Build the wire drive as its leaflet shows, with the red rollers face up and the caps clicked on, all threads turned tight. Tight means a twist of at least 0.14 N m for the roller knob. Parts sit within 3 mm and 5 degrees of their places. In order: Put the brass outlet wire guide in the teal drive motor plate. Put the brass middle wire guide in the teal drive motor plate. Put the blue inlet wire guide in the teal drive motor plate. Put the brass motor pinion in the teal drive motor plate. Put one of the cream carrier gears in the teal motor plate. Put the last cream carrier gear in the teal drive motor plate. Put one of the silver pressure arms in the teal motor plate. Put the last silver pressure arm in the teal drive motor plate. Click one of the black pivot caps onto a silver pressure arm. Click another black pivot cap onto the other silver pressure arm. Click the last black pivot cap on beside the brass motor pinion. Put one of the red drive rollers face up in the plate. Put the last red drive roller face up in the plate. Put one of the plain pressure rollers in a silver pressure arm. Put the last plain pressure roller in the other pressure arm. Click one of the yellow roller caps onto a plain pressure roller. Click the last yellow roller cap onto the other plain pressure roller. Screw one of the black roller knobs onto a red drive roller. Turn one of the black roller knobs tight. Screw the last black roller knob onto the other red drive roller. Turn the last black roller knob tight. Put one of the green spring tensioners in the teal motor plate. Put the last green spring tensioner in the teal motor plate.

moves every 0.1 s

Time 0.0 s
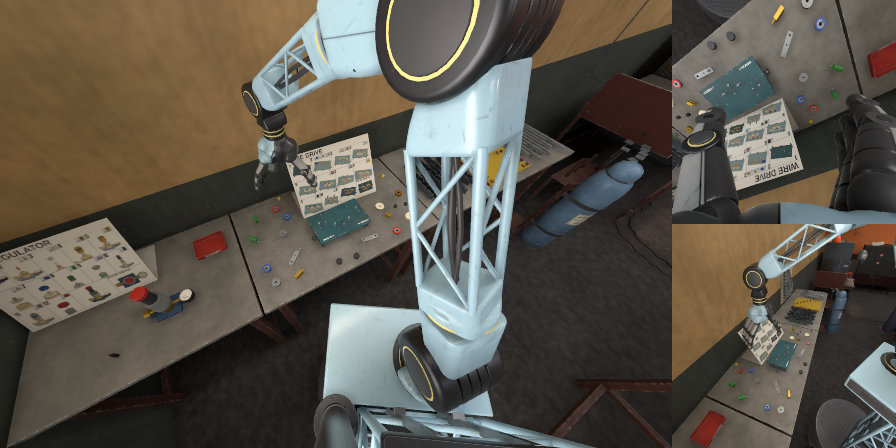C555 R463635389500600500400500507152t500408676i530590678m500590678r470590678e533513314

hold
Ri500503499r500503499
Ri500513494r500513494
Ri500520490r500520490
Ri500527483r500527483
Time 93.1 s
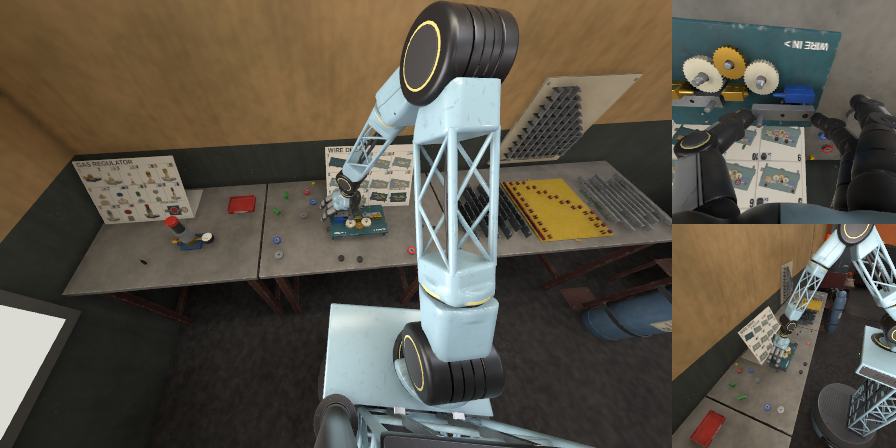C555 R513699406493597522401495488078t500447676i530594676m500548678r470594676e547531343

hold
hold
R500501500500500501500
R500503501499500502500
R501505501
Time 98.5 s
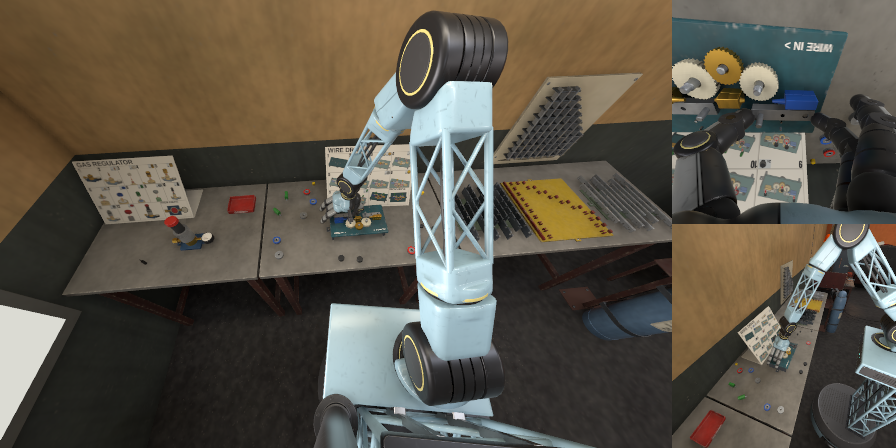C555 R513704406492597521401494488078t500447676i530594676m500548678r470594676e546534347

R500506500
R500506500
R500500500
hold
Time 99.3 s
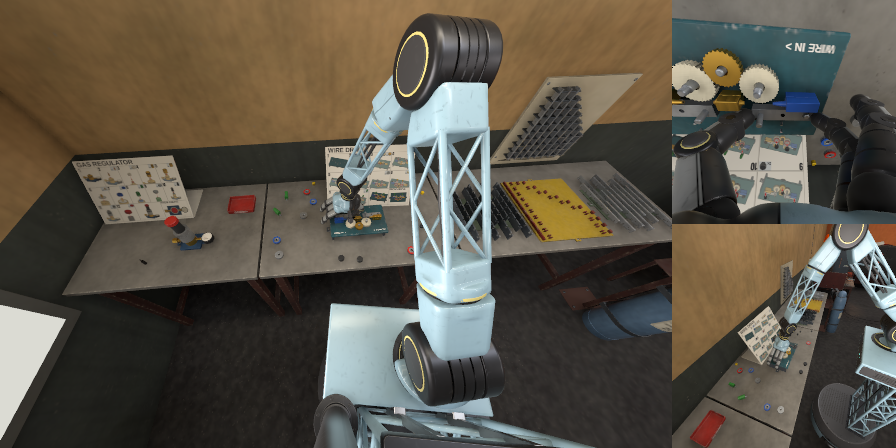C555 R513705406492597521401494488075t500448675i530594676m500546678r470594676e545534347

hold
R499502500t500513499m500483497
R499504500
R500505500
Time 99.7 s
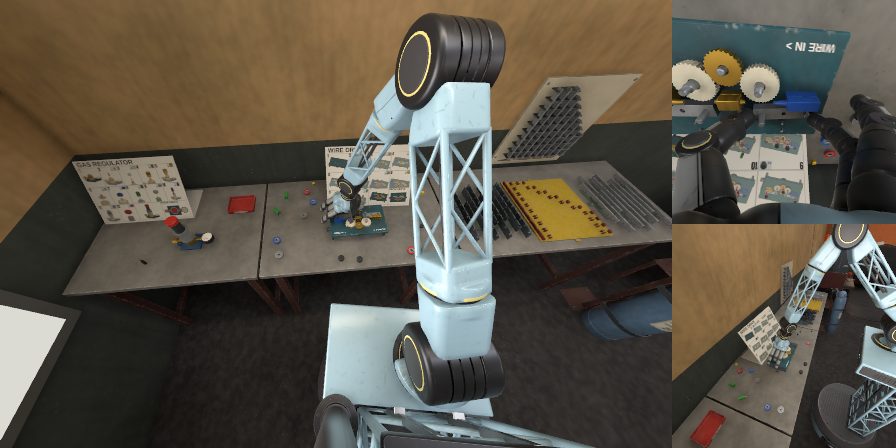C555 R513705406491597521401493488070t500449676i530594676m500542677r470594676e546534347

R500500500500500500500
R499500500500500499500
hold
hold
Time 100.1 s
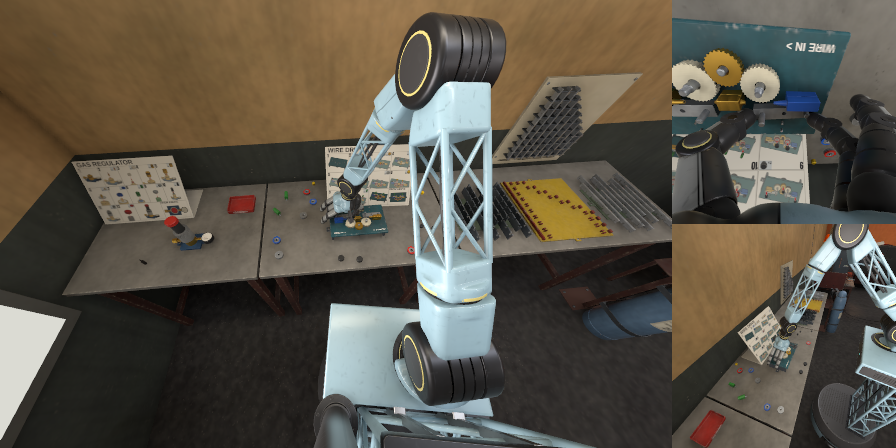C555 R513705406491597521401494488070t500449676i530594676m500542678r470594676e546534347

hold
hold
R499500500
R499497500500500499500
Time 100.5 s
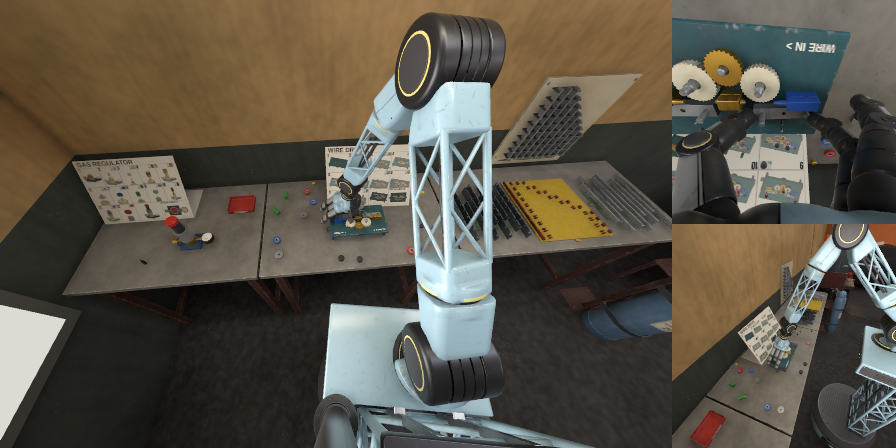C555 R514704406491597521401494488070t500449676i530594676m500542678r470594676e546534347

R499492501
R498489501
R499488500
R499490500
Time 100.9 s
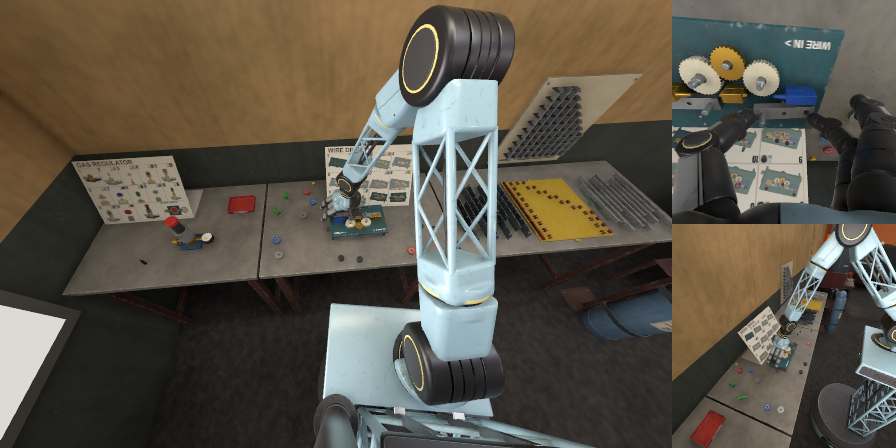C555 R513701406492597521401495488070t500449676i530594676m500542678r470594676e547532345

R499492500
R499495500
hold
Rm500481496
R501499500
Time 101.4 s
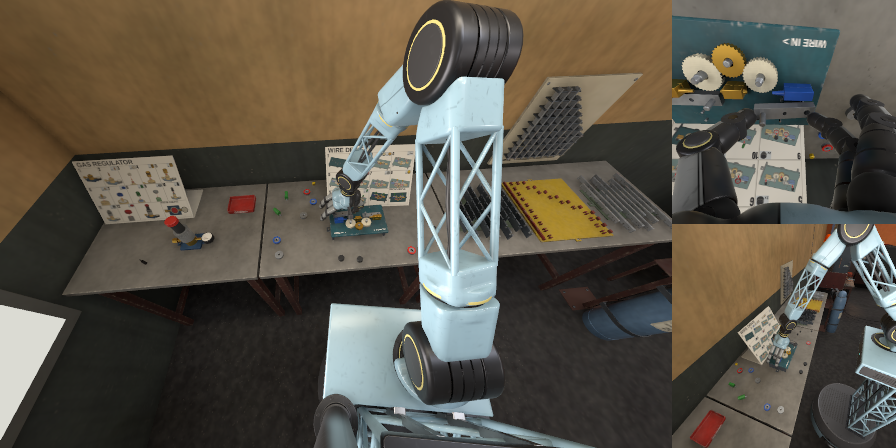C555 R513699406492597521401495488070t500450676i530594676m500543678r470594676e548531343

hold
hold
R500500500
hold
R500500500500500501500
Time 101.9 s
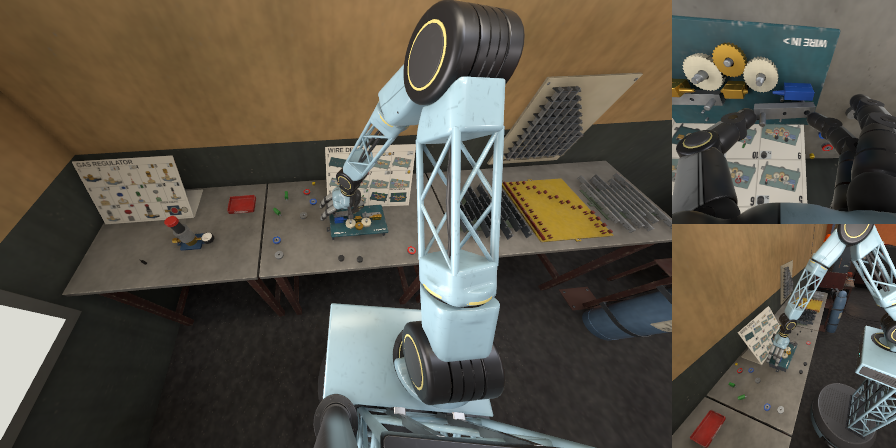C555 R513699406492597521401494488070t500450676i530594676m500543678r470594676e548530343

R502501500501500505500
R504503500503501509500
R504505501503501507500
R502505500501500504500
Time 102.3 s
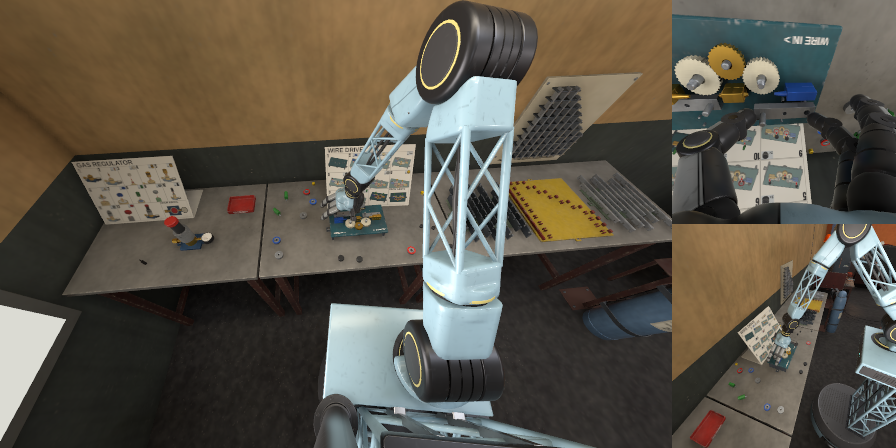C555 R514700407484596524402486489070t500450676i530594676m500543678r470594676e553531345

R499505500
R501505500
R500507499
R499508499
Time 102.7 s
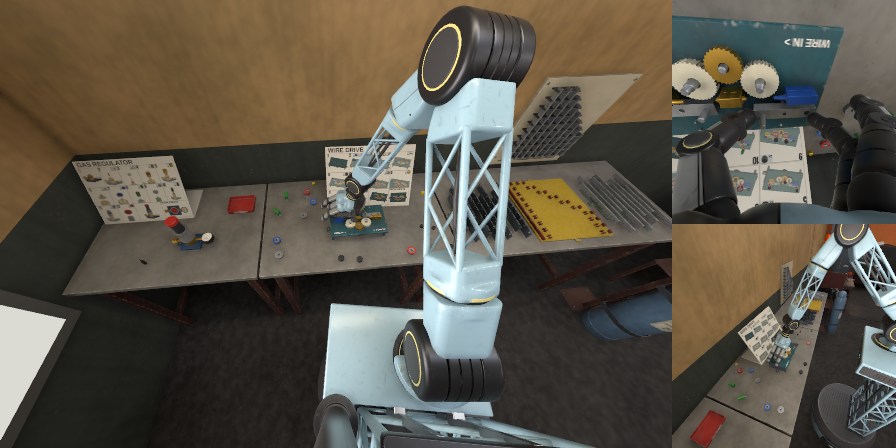C555 R514702406483596524402485488070t500450676i530594676m500543678r470594676e555533346

R499506501
R500500500
hold
hold
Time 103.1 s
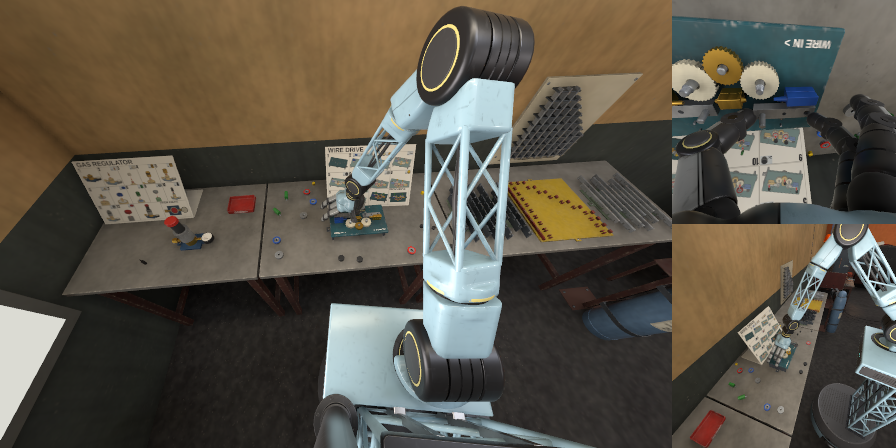C555 R514702406483596524402485488070t500449676i530594676m500542678r470594676e555533346

hold
R500499501
hold
R500500501
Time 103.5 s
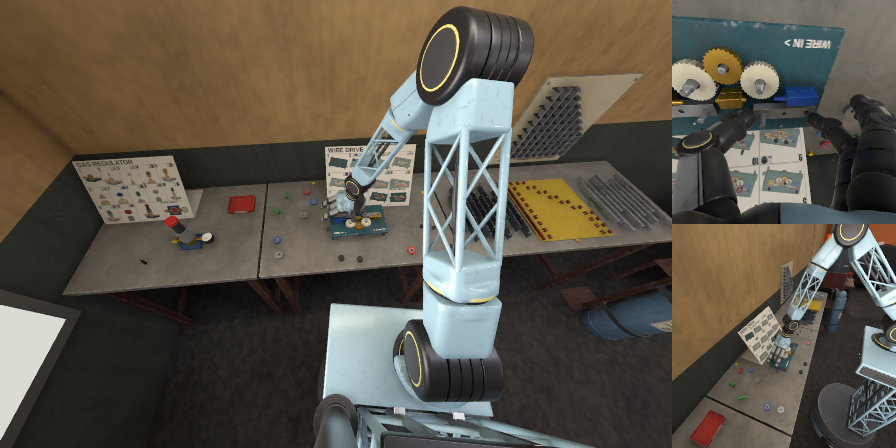C555 R514702406483596524402485488070t500449676i530594676m500543678r470594676e554533346

R500501501
R500503501
R500504501
R500505500
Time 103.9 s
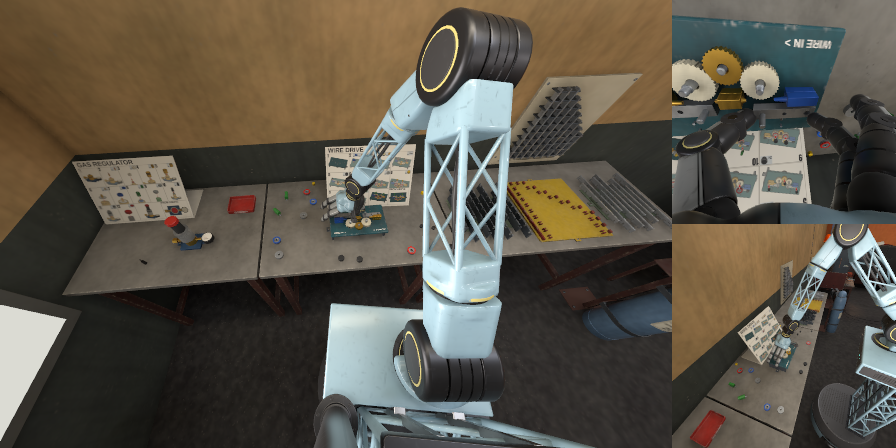C555 R514703407482595524402485488070t500449676i530594676m500543678r470594676e554533347

R500506500
R500499501
R499496501
hold
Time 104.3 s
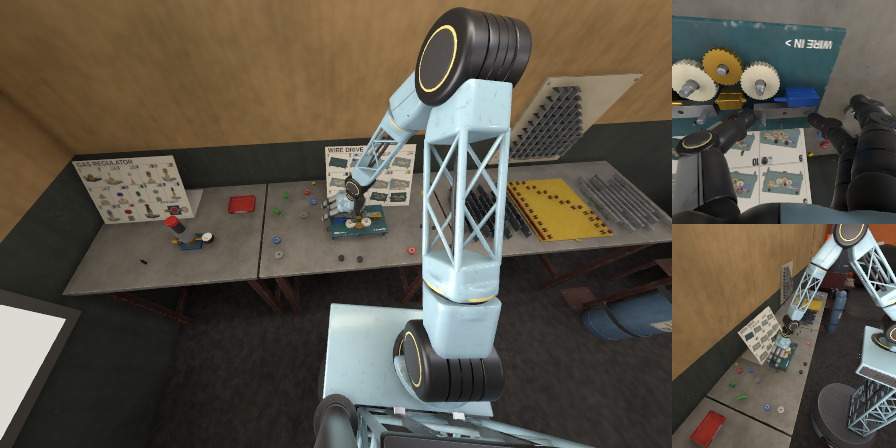C555 R514703407483596524402485488070t500450676i530594676m500543678r470594676e554533347

hold
hold
hold
R500495501
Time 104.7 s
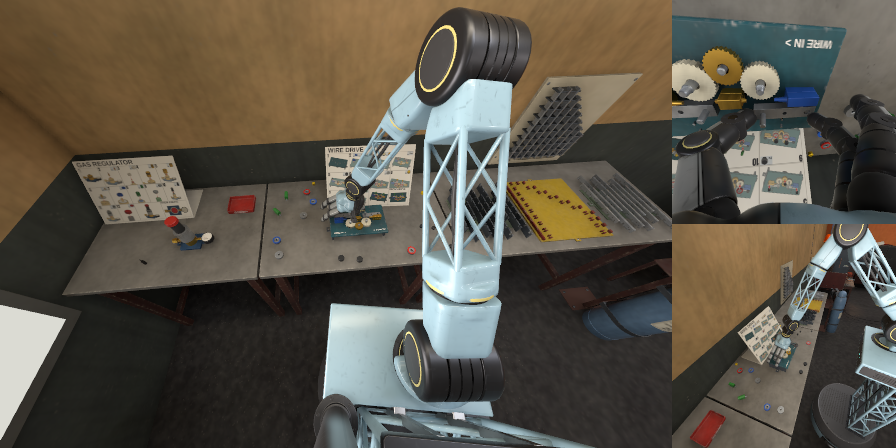C555 R514703406483596524402485488070t500450676i530594676m500543678r470594676e554533347

R500491501
R500489500
R500491500
R500494500
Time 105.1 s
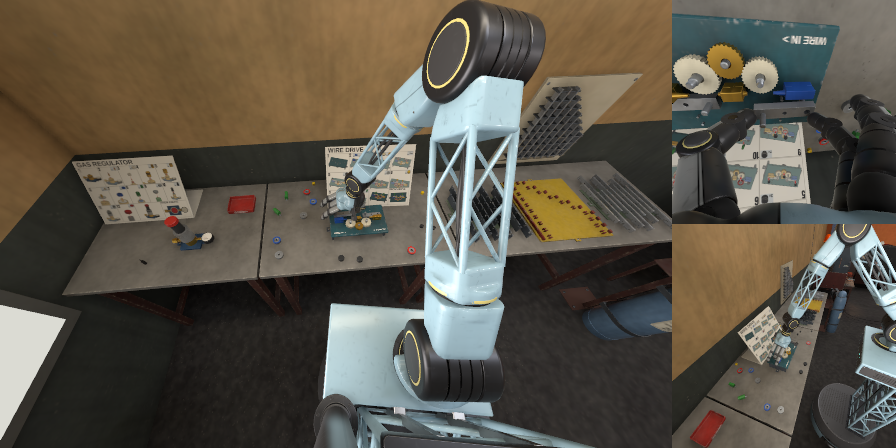C555 R514699407483596524402485488070t500450676i530594676m500543678r470594676e556531345

hold
R500499500
hold
hold
hold
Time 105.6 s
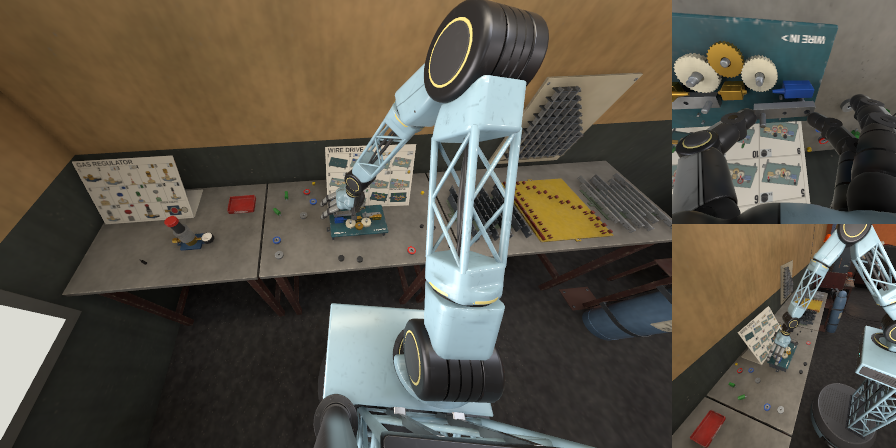C555 R514699407483596524402485488070t500450676i530594676m500543678r470594676e557531344

R501501499501501500500
R501502499504502501500
R500502499504502502500
R500503499
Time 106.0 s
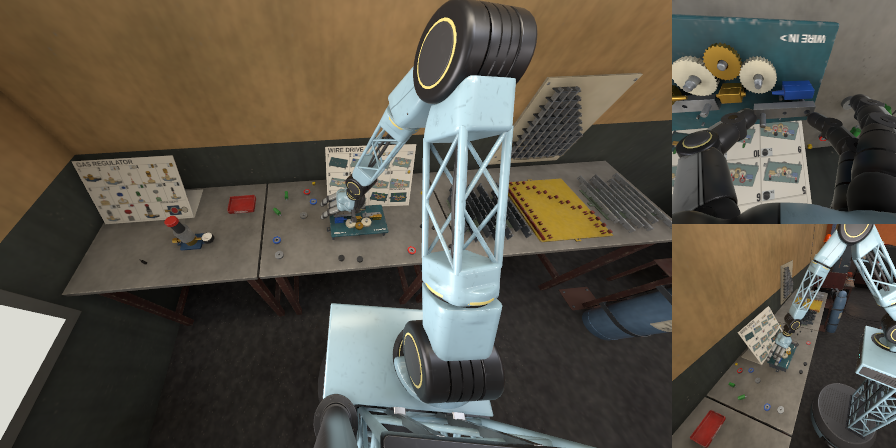C555 R514699407482594528402484490070t500450676i530594676m500543678r470594676e552530343

R502505500
R501505500499500500500
R499505500497499499500
R500504501493499499500
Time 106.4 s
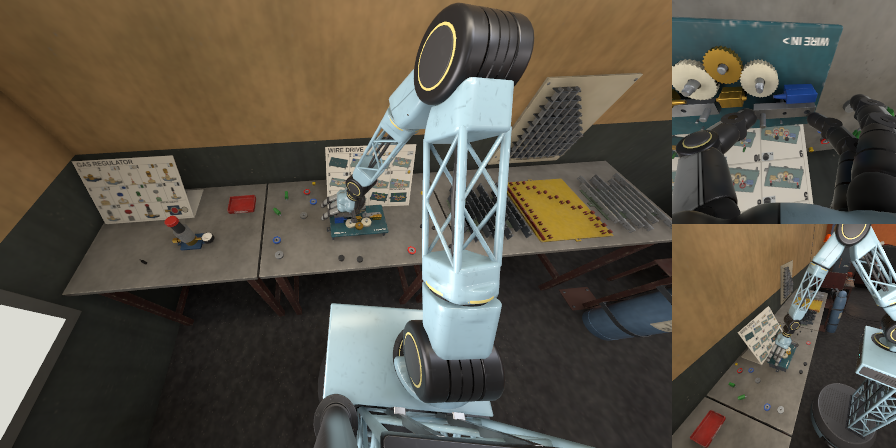C555 R514702407482595525402484490070t500450676i530594676m500543678r470594676e553532345

R500503502491500499500
R500501503491500499500
R499502502491500499500
R499503503490500499500
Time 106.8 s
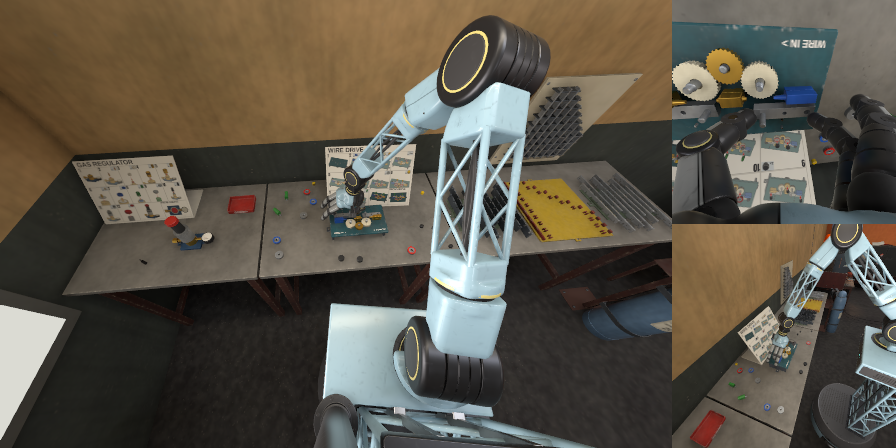C555 R514702407484598512401485492070t500450676i530594676m500543678r470594676e566537350

R500504502491500500500
R500505502494500500500
R500500500501500500500
hold
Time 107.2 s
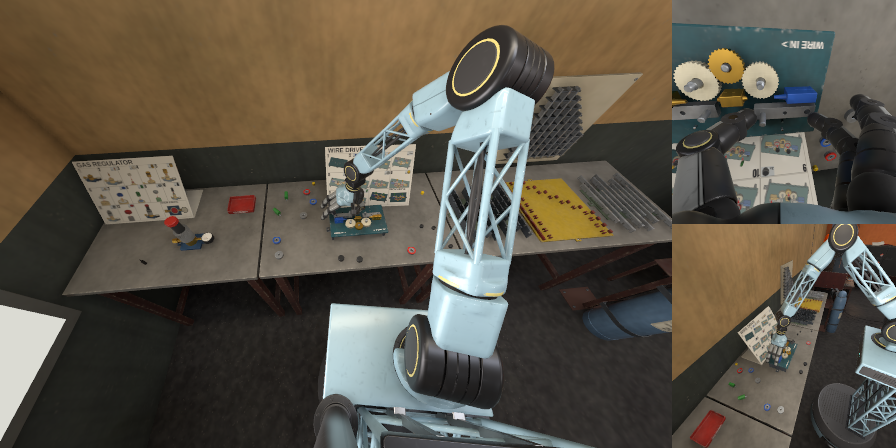C555 R514702407484598508402484492070t500450676i530594676m500543678r470594676e572541353

hold
hold
hold
hold
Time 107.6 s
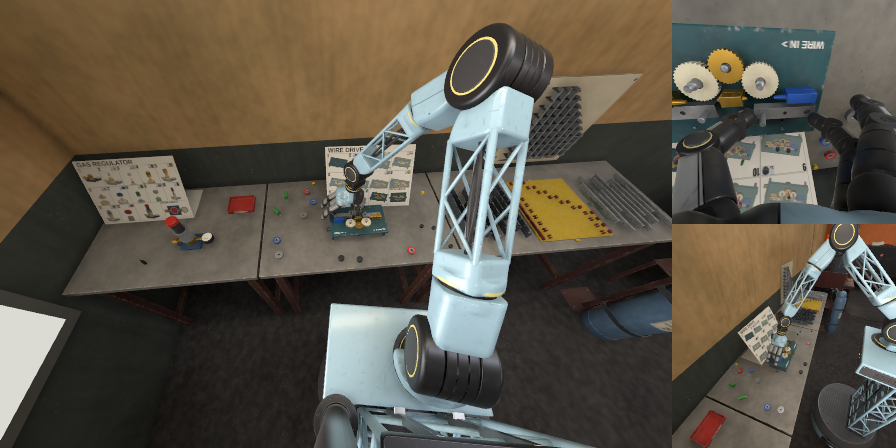C555 R514702407484598508402485492070t500450676i530594676m500543678r470594676e571540352

R500500500501500499500
R501500499507500500500
R501499498512500501500
R501499498509500501500
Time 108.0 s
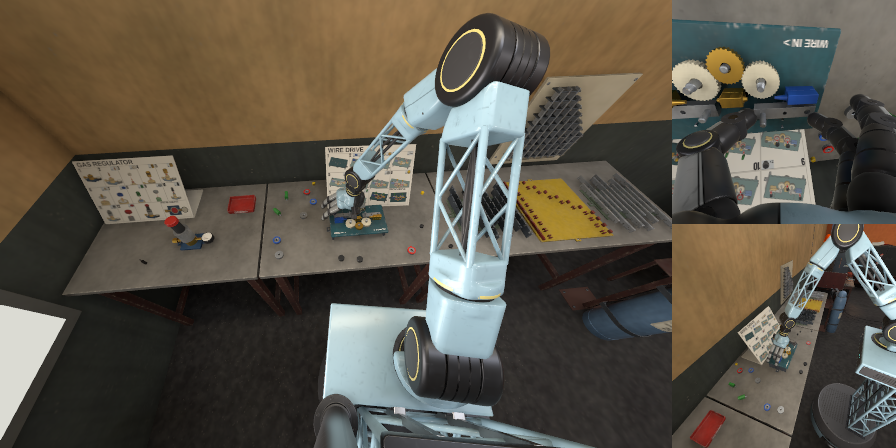C555 R514702407483597518402485490070t500450676i530594676m500543678r470594676e564536350

hold
R501502500
R500503500
R500504500
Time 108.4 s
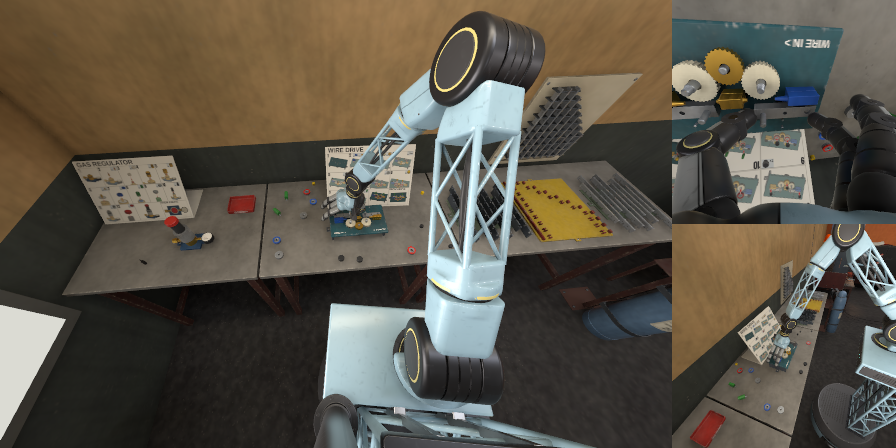C555 R514703407483597519402485490070t500451676i530594676m500543678r470594676e562535349

R500505500
R501505500
R500505501
R500500500
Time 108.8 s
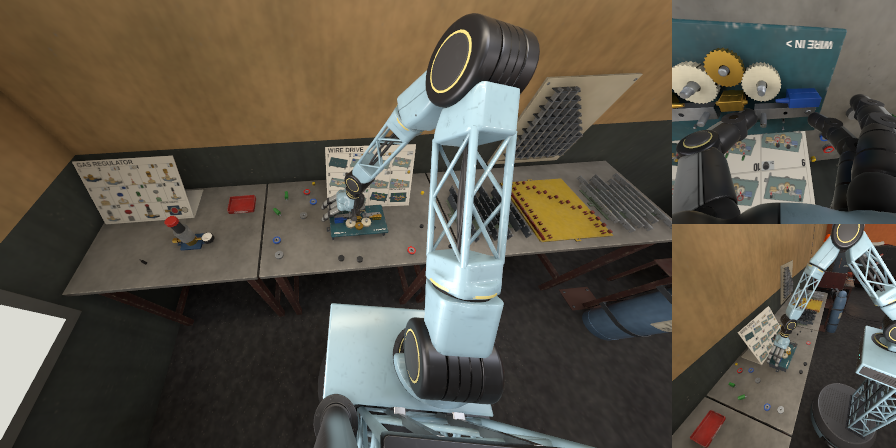C555 R515704407484597519402485490069t500451676i530594676m500544678r470594676e560536350

hold
hold
hold
hold
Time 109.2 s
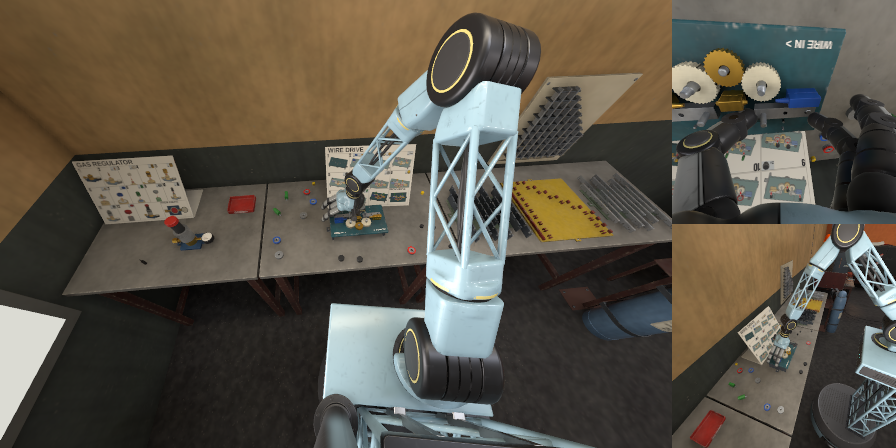C555 R515704407483597519402485490070t500451676i530594676m500544678r470594676e560536349

hold
Rt500507500m500488498
R500499500t500501500m500498500
Rt500499500m500501500
hold
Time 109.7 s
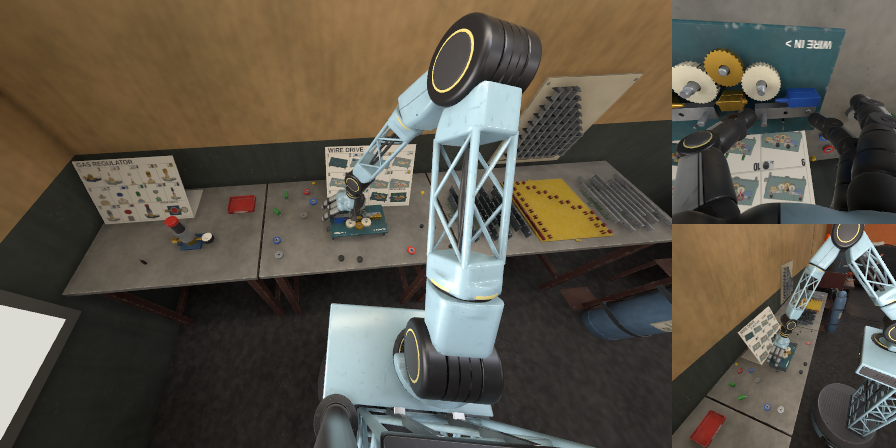C555 R515704407483597519402485490071t500450676i530594676m500544678r470594676e561536349

Rt500499500m500501500
Rt500498500m500502500
R500499500t500490501i500510495m500508500r500510495
R500498500t500485501i500517491m500512500r500516492
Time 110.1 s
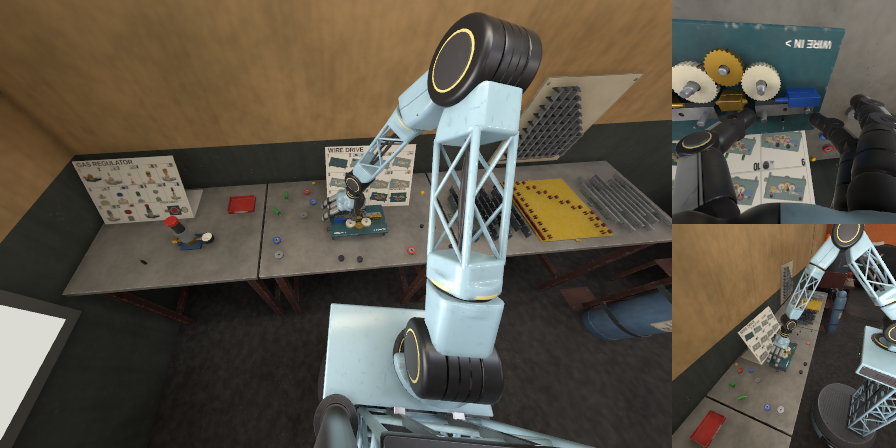C555 R514704407483597519402485490074t500449676i530595676m500546678r470594676e561536349

R500493500t500485500i500517490m500514500r500522488
R500488500i500516489r500515490
R500483500i500513491r500513490
R500481500i500509493r500505495
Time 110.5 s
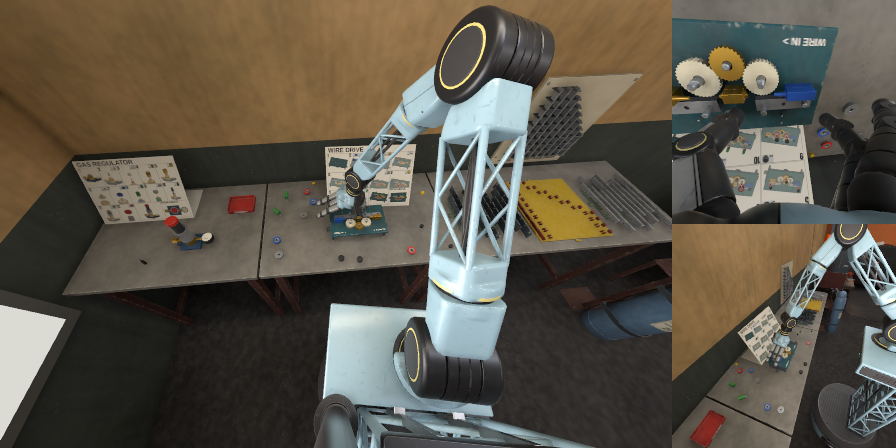C555 R514699407483597519402485490104t500433676i530618662m500560678r470616664e563533347

R500484500i500506495r500510492
R500488500t500501500
R501493500t500501500i500503498m500501500
Rt500502500r500503497
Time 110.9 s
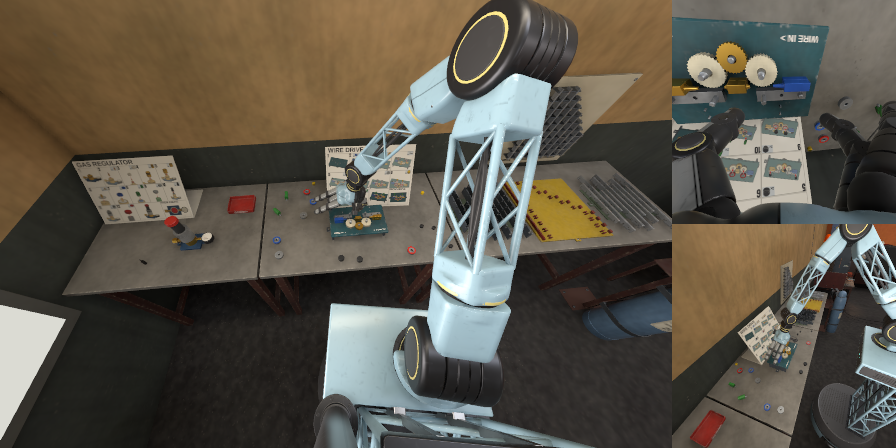C555 R515694407483597519402485490104t500433676i530624657m500561678r470624658e566530343

Rt500503500
hold
R502500500m500499500r500502498
R511501499t500505500m500495500
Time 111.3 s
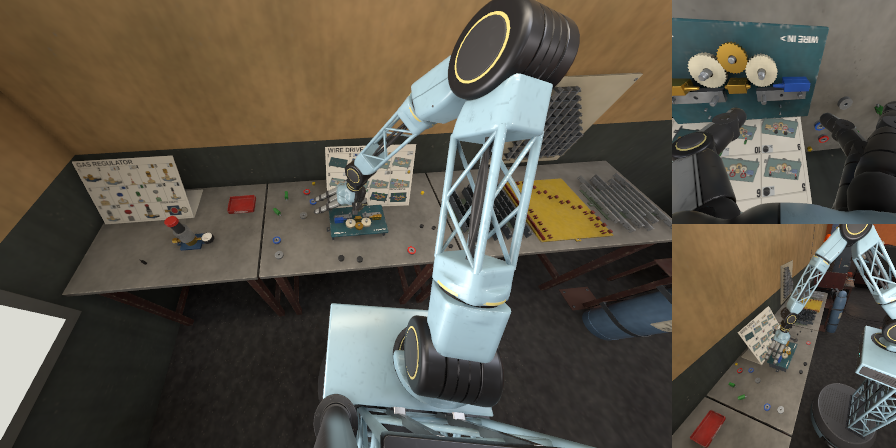C555 R515694407483597519402485490102t500436676i530625657m500561678r470622659e566530343

R525503499500499500500t500508500m500492500
R544505499499497499500t500510500m500490500
R559506498498495497500t500509500m500489499
R567507497498494496500t500507500m500489494
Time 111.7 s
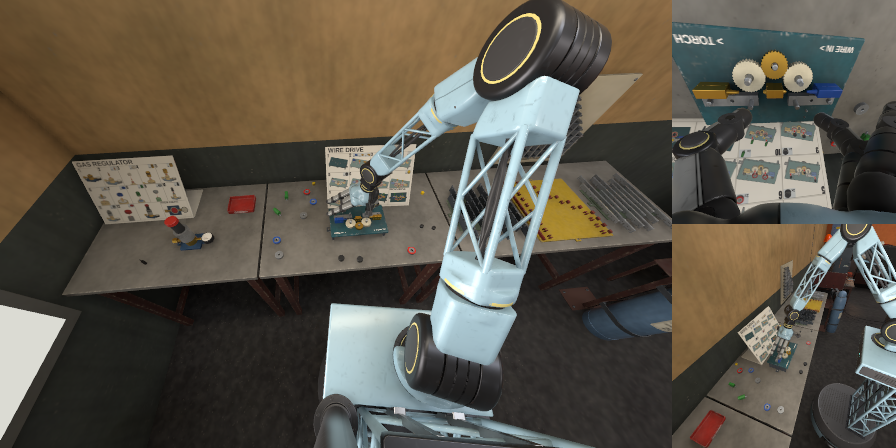C555 R528695406484597518402486487086t500443676i530625657m500552678r470622659e579531343

R569507497498493495500t500506500m500488489
R569507498497492495500t500507497m500489485
R570507499496491495500t500509492m500490488
R569507498496491495500t500510487m500491493
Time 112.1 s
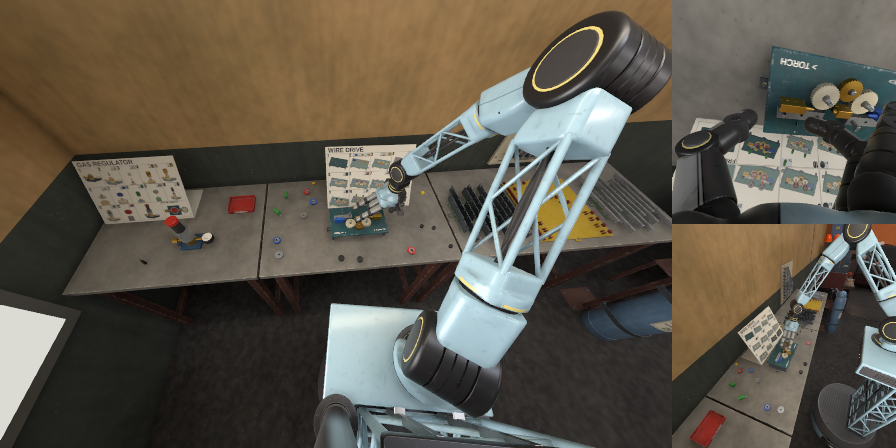C555 R560698405490599512403493475058t500453673i530625657m500535663r470622659e599535339

R569507498496491494500t500510484m500490497
R569508498496492494500t500510489m500490499
R569510498496492495500t500508494m500494500
R564516498496493496500t500506498m500495500
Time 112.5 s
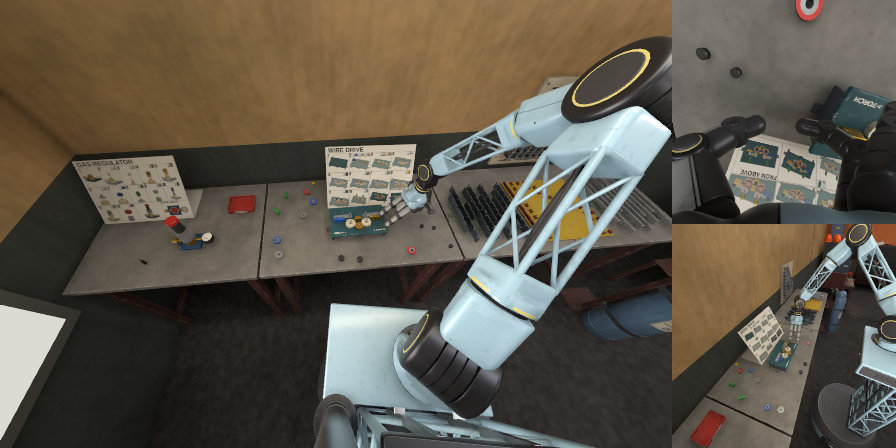C555 R590702404496600505407498463034t500466658i530625657m500524660r470622659e616541335

R557521499497495496500t500505500m500495500
R541526500498497497500t500504501
R526528499499498498500t500505501
R511523499499499498500t500506501
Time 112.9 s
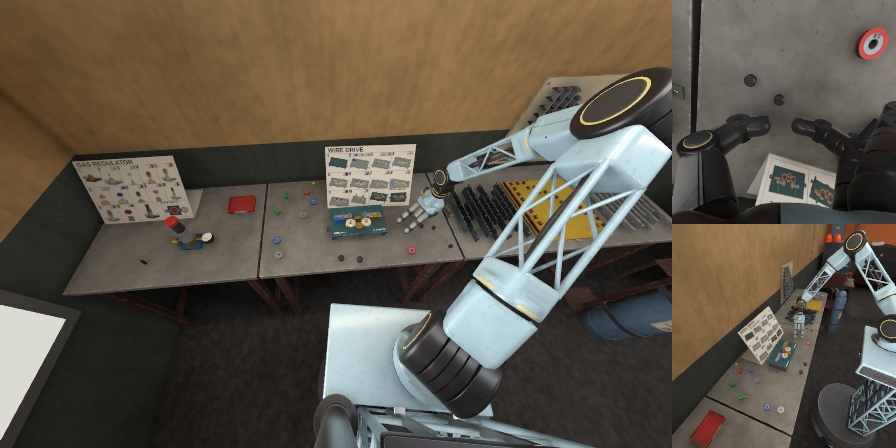C555 R608712404498600501410499457024t500472658i530625657m500519660r470622659e626550336

R503515500t500505500
R499507501t500505500
R500503500t500500499m500498499r500502498
Rt500502498i500497502m500494497r500500499
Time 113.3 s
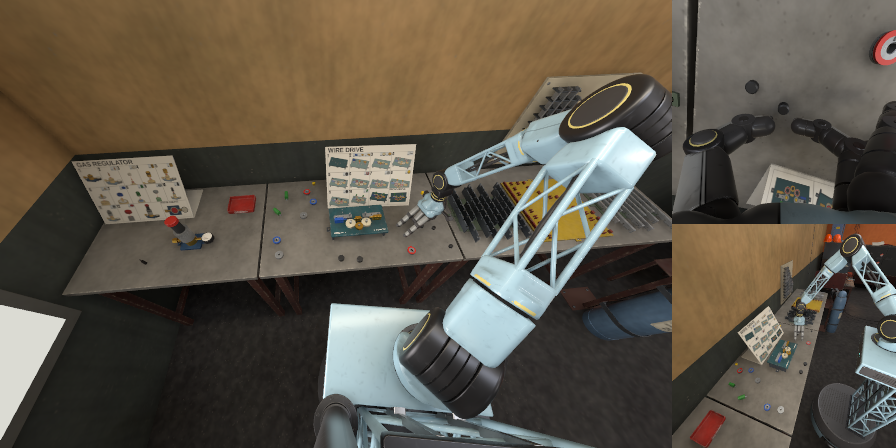C555 R609716404500600501410500457019t500477658i530625657m500519660r470622660e625553339

Rt500502500i500500499m500501500r500503497
Rt500502500i500499500m500498500r500503497
Rt500501501i500502498m500503502r500505496
Rm500502501r500505496
